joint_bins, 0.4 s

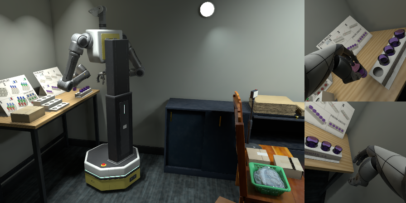R joints -17 33 -27 124 -12 -54 45, 446 -293 110, 21 0 -98, 98 -1 21, 53, tips 13 16 134, 26 85 135, 7 85 135, -11 44 71. L joints 10 22 -64 119 -27 -85 69, 451 53 135, 19 1 -98, -98 0 -19, 32, tips 15 -27 134, 26 -75 135, 7 -75 135, -11 -47 60. Torso joints 880. Base. Camera -1585 1520 665, 56 -78 -28, -81 -59 1

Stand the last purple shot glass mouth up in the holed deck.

128 128 128 128 128 128 128 131 128 128 128 128 128 128 128 128 128 128 128 128 134 110 119 101 123 135 134 42 128 129 128 128 128 128 128 128 128 128 128 128 128 128 128 128
